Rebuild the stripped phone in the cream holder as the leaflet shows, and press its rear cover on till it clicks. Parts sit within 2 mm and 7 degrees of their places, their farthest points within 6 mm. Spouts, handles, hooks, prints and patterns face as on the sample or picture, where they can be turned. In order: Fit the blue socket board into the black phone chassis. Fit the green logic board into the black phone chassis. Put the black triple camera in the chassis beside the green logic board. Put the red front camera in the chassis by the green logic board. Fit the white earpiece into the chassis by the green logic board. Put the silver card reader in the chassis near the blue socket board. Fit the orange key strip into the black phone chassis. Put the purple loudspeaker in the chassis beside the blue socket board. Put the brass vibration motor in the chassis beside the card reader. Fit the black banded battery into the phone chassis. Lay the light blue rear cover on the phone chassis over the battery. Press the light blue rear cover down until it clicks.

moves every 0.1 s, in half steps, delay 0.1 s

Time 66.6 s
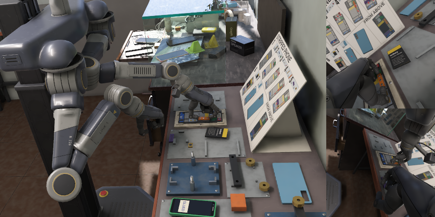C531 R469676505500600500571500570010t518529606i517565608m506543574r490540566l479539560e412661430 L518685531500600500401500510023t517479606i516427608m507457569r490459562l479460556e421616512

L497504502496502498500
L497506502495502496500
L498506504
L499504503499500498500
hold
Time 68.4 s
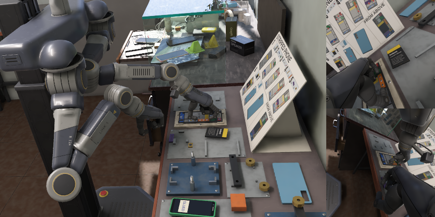C531 R469676505500600500571500570010t518529606i517565608m506543574r490540566l479539560e412661430 L518686531502600498401502511027t516482606i516424608m506457573r490459564l478460558e420618512

Lm500500501r500501501l500501501
R502500503 L499496503r500501501
R514506507500506500500 L498482504
R527512509500516500500 L498464504500502500500l501500501
R534514511500536500500 L498440501500508500500
R537516512500558500500 L501422504502514499500e509454496
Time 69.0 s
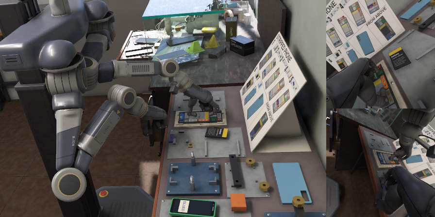C531 R473678506500600500578500563010t518529606i517565608m506543574r490540566l479539560e414663432 L517680531502600498401502513027t516483606i516424608m506457574r490460566l479461559e420616512

R534518511500566500500 L503416522502518499500
R534518511499568498500 L507424543501520502500
R534520511499568498500e509550597 L516452568501522502500e575476501
R531524511499564498500e496544603 L521478587501522502500e599488509
R522524507497544499500e493524569 L524492594499522503500e610498518
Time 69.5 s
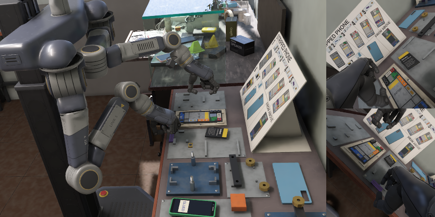C531 R483684509500600501600500505010t518529606i517565608m506543574r490540566l479539560e418676453 L520663542502600499405502531027t516483606i516424608m506457574r490460566l479461560e430606511

R514520503497522499500 L522498596501520502500e615502530
R507512500499508498500 L520500589500520500500e610502536
L518500582500520500500e602502543
R498500501500500500500 L516502571500516500500e583504543
L511504560501510502500e563506538
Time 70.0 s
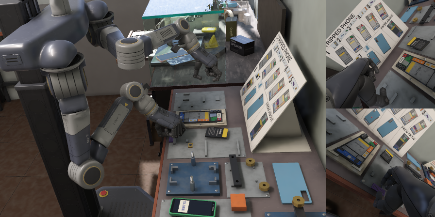C531 R486688509500600500599500489010t518529606i517565608m506543574r490540566l479539560e417679462 L527662566501600500412501548027t516483606i516424608m506457574r490460566l479461560e460606520

L507506543
L504506528
hold
L499500503
hold
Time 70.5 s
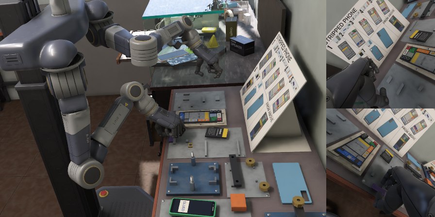C531 R486688510500600500599500489010t518529606i517565608m506543574r490540566l479539560e417679462 L528664575500600500414500551027t516483606i516424608m506457574r490460566l479461560e470607526

hold
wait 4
R498506501
R498512501
R497512499
R498508501
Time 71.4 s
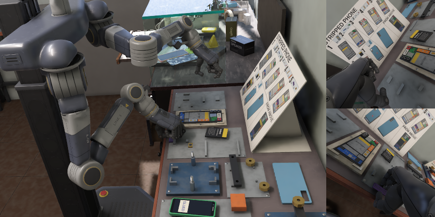C531 R486689510500600500599500489010t518529606i517565608m506543574r490540566l479539560e417678460 L528664575500600500414500551027t516483606i516424608m506457574r490460566l479461560e470607526

R498504501
hold
hold
Rt500505500i501495500
hold
Ri501495500
